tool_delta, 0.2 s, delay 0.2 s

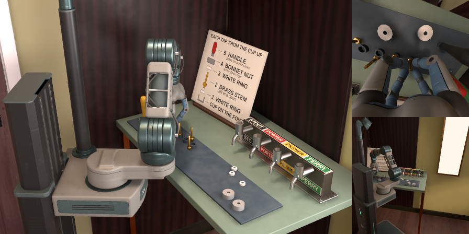R -32 941 1786, 0 100 0, -1 0 100, 22, tips 0 -21 157, 20 0 157, 0 20 157, -20 0 158. Base. Camera 1011, -1 46 89, 100 2 0

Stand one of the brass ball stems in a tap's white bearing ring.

R499500500500500500490t500505500i495500500m500495500r505500500 B500500500
